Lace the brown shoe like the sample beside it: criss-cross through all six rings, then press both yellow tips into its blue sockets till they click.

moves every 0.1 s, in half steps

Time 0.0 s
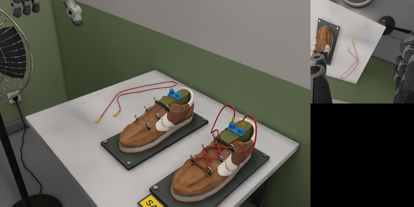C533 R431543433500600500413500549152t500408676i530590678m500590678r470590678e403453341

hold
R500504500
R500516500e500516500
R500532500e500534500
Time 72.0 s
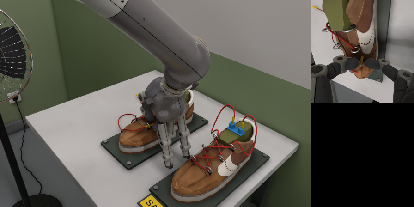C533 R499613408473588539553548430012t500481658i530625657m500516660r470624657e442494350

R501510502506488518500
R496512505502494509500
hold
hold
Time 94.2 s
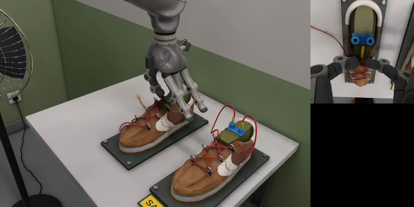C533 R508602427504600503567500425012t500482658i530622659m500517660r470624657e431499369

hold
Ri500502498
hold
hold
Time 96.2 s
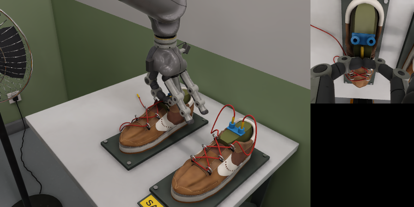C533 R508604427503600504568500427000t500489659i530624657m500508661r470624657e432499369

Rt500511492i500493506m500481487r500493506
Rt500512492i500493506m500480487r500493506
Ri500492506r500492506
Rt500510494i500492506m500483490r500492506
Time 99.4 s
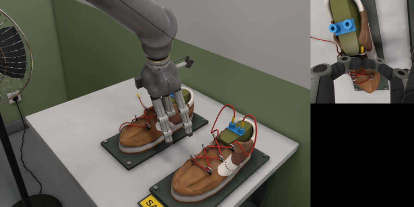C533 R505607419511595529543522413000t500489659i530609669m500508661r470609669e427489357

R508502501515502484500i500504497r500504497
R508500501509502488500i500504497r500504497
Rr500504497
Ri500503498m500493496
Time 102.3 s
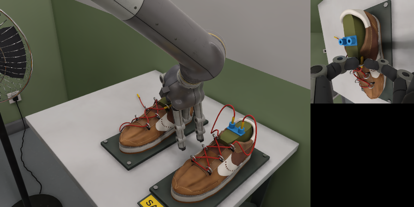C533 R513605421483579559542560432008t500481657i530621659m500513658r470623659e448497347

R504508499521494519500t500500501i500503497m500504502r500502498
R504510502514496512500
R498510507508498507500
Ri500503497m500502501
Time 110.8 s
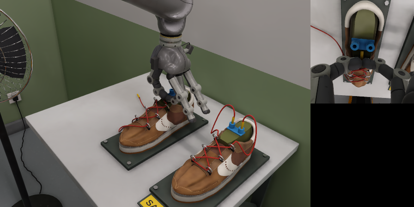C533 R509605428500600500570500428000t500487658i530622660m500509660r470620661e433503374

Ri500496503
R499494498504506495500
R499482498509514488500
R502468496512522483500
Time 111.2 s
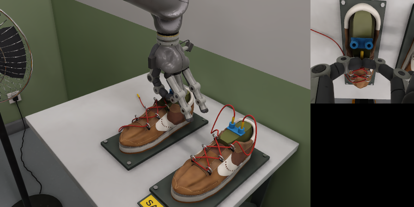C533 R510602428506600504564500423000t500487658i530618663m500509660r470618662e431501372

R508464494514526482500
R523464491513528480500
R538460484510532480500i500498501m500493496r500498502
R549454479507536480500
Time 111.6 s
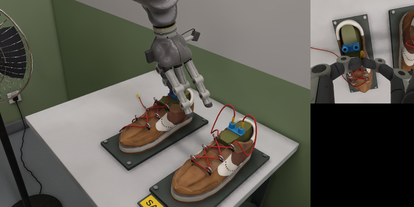C533 R516593425522597510544499410000t500487658i530616663m500509660r470617663e423494368

R553452478506536478500t500505497i500497502m500491495r500497503
R553454481507534480500
R552454483507530482500i500497502m500490494r500497502
R554452485505526484500t500506496i500497502r500499501
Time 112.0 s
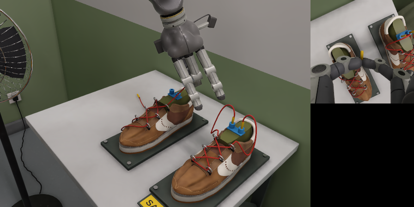C533 R528583421538592507521499402000t500487658i530614665m500508660r470614666e420493368

R553450488503522488500i500497502m500489493r500499500
R550448490501518492500t500507496i500497502m500488493r500498501
R551446492501514494500m500487492r500499500
R549446496500510497500t500508495i500497502r500496502
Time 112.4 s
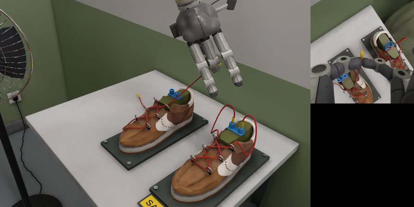C533 R540571419543590503508500400000t500488658i530611667m500508660r470612666e422495370

R549446496500506500500m500486492
R549444496500506500500t500509495i500497502m500485491r500496503
R549444496500506500500
R537458500502504499500t500510494i500497502m500484490r500497502
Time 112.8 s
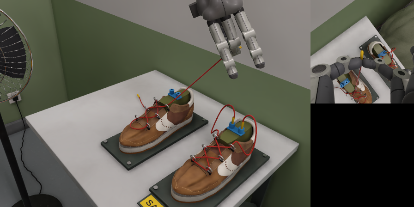C533 R550559418543590501503500400000t500488658i530608669m500508661r470609669e431501372

R517482500502502499500m500483489r500497502
Rt500511493i500497502m500482488r500497502
R498498501
Rt500512492i500497502m500481487r500497501
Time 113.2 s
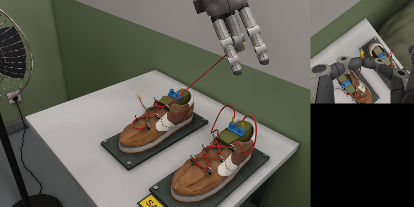C533 R551558418543590501503500400000t500488658i530605671m500508661r470606671e434502372

hold
Rt500513492i500497502m500479486r500497501
hold
Rt500514491i500497501m500478485r500498502
R502498499
R510488497t500514490i500497501m500477483r500497502
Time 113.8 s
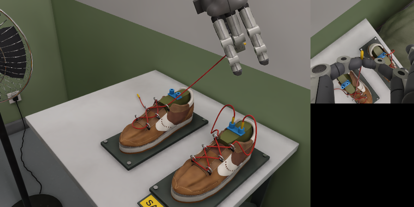C533 R551558418544590501503500400000t500488658i530601673m500508661r470602673e434502372

R519480499
R522478499t500515490i500498502m500475482
R519480499i500497502r500497501
R519478499t500516489i500497502m500474481r500497501
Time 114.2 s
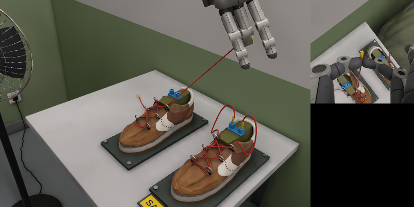C533 R556553418543590501503500400000t500488658i530599674m500508661r470599674e439505372

R516480498
R510490497i500497501r500498501
hold
R500498500
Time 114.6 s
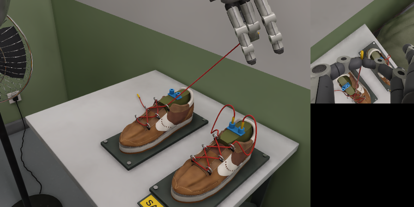C533 R558550417544590501503500400000t500488658i530595676m500508661r470596676e442507372

hold
hold
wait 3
R502500499
hold
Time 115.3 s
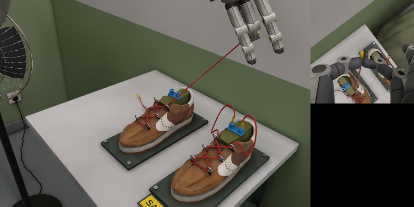C533 R558550417544590501503500400000t500488658i530595676m500508661r470596676e442507372

hold
hold
R484512505484478502500
R470526510468456501500
R465532516466448501500
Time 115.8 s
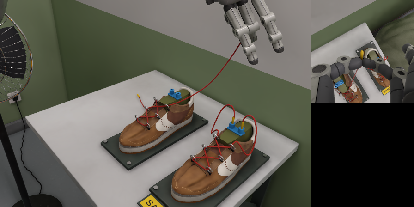C533 R555553418543590498519489402000t500488658i530595676m500508661r470596676e440507373

R464530515464448502500
R464530512464450502500
R465532513464450502500
R465530513464450502500
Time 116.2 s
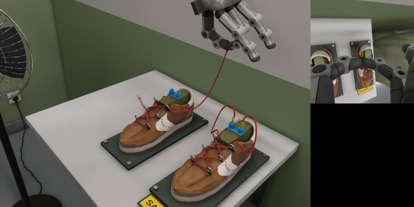C533 R547560421544589491555465424000t500488658i530595676m500508661r470596676e433504375

R467528512462452503500
R468528514461454504500
R469530515458456504500
R470528513457456502500
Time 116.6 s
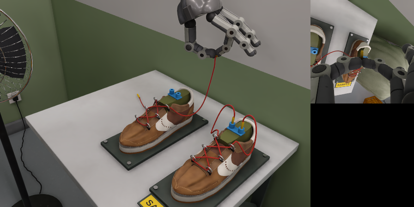C533 R540567424547586481577449462000t500488658i530595676m500508661r470596676e428505378

R471524511454458502500
R473522510453462500500
R474526512451462501500
R473526510451462501500
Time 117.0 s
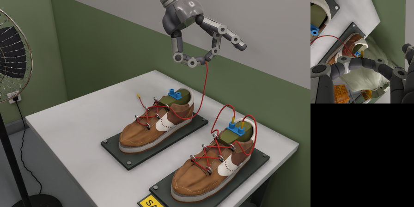C533 R534572426555577467583445508000t500488658i530595676m500508661r470596676e422507384

R473524510453462500500
R473526510453462500500
R473526510450462500500
R473524510450462497500
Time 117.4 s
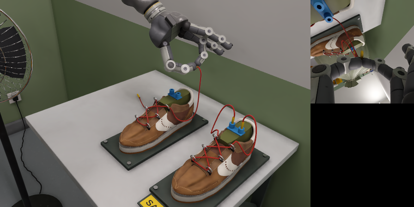C533 R529577428565564459574456550000t500488658i530595676m500508661r470596676e415510389

R473524510452462493500e458506517
R473522507454464489500
R476522505454464485500
R478522507456462481500
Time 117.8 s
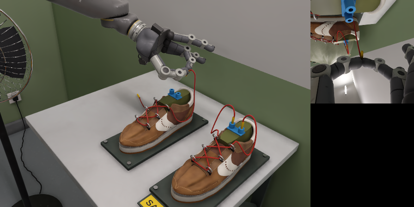C533 R523582430581543461552476582000t500488658i530595676m500508661r470596676e404511393

R478522507457462479500
R480522503463468477500
R485524504469476478500
R488528504476484478500
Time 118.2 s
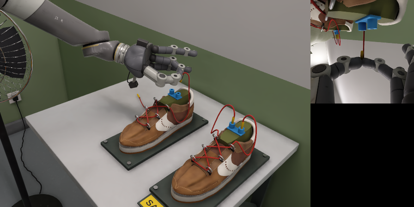C533 R519586432595519474528495596000t500488658i530595676m500508661r470596676e391517398

R492530503486490478500
R495532504492496479500
R497530502494500482500
R497518502496500488500
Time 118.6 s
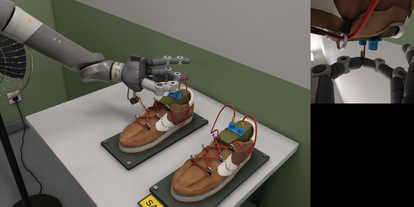C533 R518593433597502477523500597000t500488658i530595676m500508661r470595676e385531405

hold
R500500500
hold
hold
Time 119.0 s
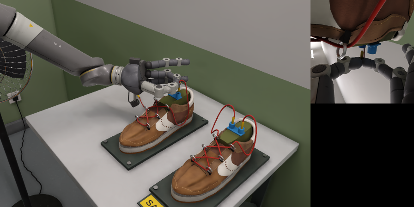C533 R518593433597500477523500597000t500488658i530595676m500508661r470595676e385533406

hold
R500506497
R502512499
R502514499
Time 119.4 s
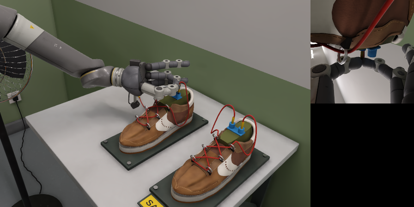C533 R518595433597500477523500597000t500488658i530595676m500508661r470595676e385534407

R500512500
R500512500
R500514500
R500518500
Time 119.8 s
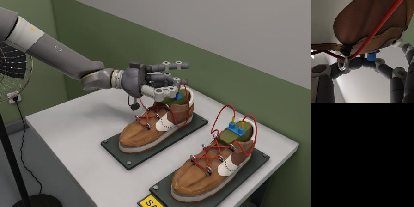C533 R518596433597500477523500597000t500488658i530595676m500508661r470595676e385535407

R502518499
R502518499
hold
hold
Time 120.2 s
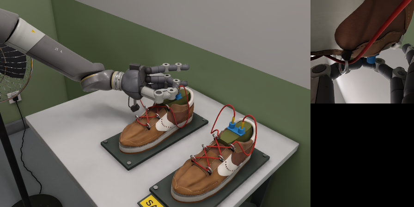C533 R518598433597500477523499597000t500488658i530595676m500508661r470595676e385536408

hold
R502502499
R502496499
hold
R502494499
hold
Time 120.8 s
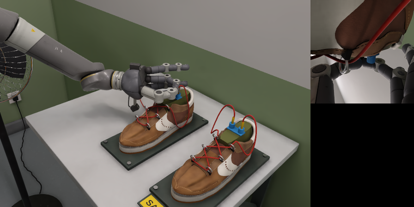C533 R518598433597500477523500597000t500488658i530595676m500508661r470595676e385536407

hold
R502496499
R502500499t500512492m500479485r500499500
Rt500504498m500492496
Rt500499500m500501500r500501500
Rt500498500m500502500r500501500
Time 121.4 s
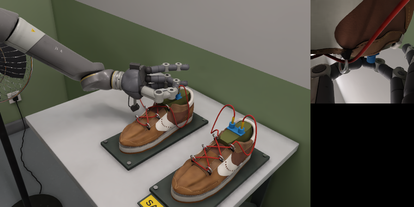C533 R518597433597500477523500597000t500487659i530595676m500508661r470595676e385536408

Rt500496500m500504500
Rt500495500m500505500
Rt500493500i500514493m500509500r500514492
Rt500495499i500520489m500507499r500519489
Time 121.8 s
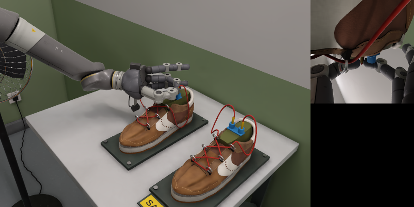C533 R518597432597500477523500597007t500483658i530597675m500513661r470598675e385536408

Ri500522487r500523485
Rt500499500i500516489m500501500r500517488
R496500501i500511491r500511491
R481496504i500507494r500506495
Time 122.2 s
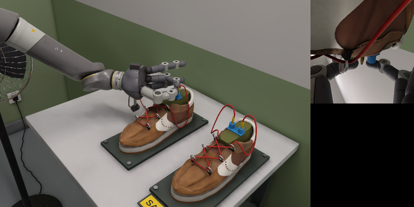C533 R518597432597500477523500597015t500480658i530620661m500518660r470621660e385536408

R462490509r500503497
R444480514
R435470516i500501499r500501499
R438468516498492507500i500501499
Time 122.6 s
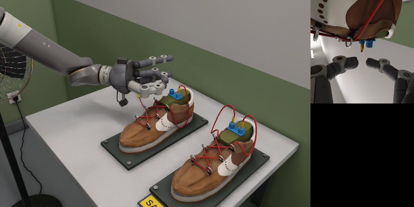C533 R507593435597500477523500597014t500480658i530624658m500517661r470624657e378531405

R449472518495480514500
R468482517493466520500
R483496518490456527500e500406436
R490502517489450533500
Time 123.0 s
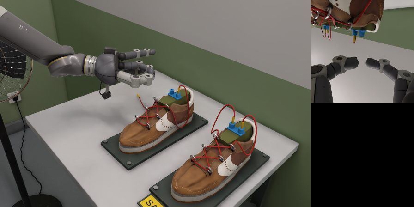C533 R498590440599514501498507600014t500480658i530625657m500517661r470624657e373514393

R493502518489448533500
R492504516489450533500
R494504515488454531500
R497502512490458527500
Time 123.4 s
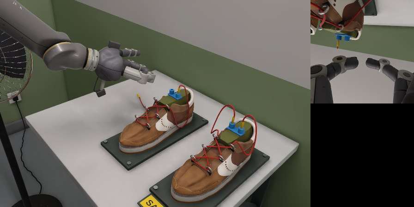C533 R496591445586538534460510591014t500480658i530625657m500517661r470624657e381496377

R497502512492462526500
R498500514493464525500
R500500510496472518500e567470446
R502498506497482512500e542484466
